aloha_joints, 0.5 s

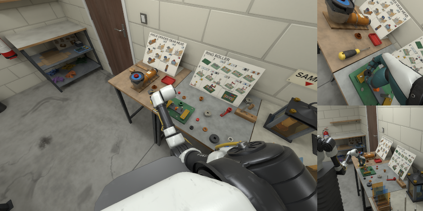R joints 17 -1 92 -20 -77 29, 522 -275 83, 0 -1 -100, 86 -51 0, 18, tips 16 31 124, 24 64 125, 6 62 125, -10 42 56, -22 42 51. Torso joints 456. Base. Head -22 52. Camera 61 -30 701, 57 -23 -79, -38 -93 0
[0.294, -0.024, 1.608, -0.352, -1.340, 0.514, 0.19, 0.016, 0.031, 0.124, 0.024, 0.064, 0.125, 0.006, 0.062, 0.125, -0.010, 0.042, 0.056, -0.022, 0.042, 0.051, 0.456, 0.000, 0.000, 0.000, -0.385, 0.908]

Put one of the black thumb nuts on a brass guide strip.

[0.274, -0.046, 1.601, -0.361, -1.309, 0.515, 0.03, 0.016, 0.046, 0.119, 0.022, 0.058, 0.123, 0.006, 0.054, 0.122, -0.011, 0.042, 0.056, -0.022, 0.042, 0.051, 0.456, 0.000, 0.000, 0.000, -0.385, 0.908]
